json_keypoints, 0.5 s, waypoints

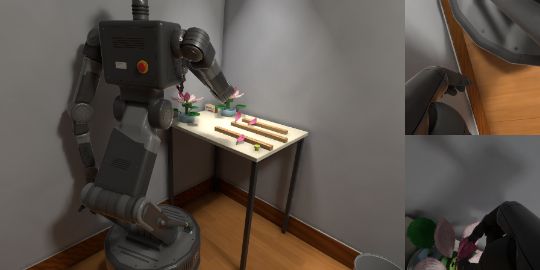R 431 49 968, 14 -11 -98, 60 80 0, 15, tips 15 26 124, 15 66 125, 7 45 62, -10 43 55, -22 42 50. L -154 289 415, -67 10 -73, -74 -3 67, 96, tips 15 12 123, 21 -106 124, 4 -106 125, -13 -107 122, -28 -104 102. Base. Camera -910 -615 1256, 87 33 -36, 37 -93 3
{"right": {"points": [414.3, 61.3, 1085.8, 420.9, 34.7, 967.7, 441.5, 62.6, 967.7], "thumb": [15.3, 25.9, 124.1], "index": [14.9, 66.0, 125.0], "middle": [6.6, 45.2, 62.4], "ring": [-10.1, 43.4, 55.4], "little": [-22.1, 42.1, 50.4]}, "left": {"points": [-73.7, 277.1, 503.4, -197.2, 287.1, 454.2, -111.3, 290.6, 376.2], "thumb": [15.1, 12.0, 123.1], "index": [21.1, -105.7, 124.2], "middle": [4.0, -106.2, 125.3], "ring": [-12.5, -106.9, 121.5], "little": [-28.1, -104.4, 102.2]}, "base": [0.0, 0.0, 0.000]}

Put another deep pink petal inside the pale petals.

{"right": {"points": [413.8, 58.6, 1083.9, 425.4, 38.3, 965.8, 437.1, 54.7, 965.8], "thumb": [16.2, 38.5, 121.0], "index": [17.3, 53.9, 121.4], "middle": [6.6, 44.4, 62.9], "ring": [-10.2, 43.7, 55.3], "little": [-21.5, 41.3, 50.9]}, "left": {"points": [-73.4, 277.0, 503.7, -196.9, 286.2, 454.5, -111.1, 290.4, 376.6]}, "base": [0.1, 0.1, 0.000]}
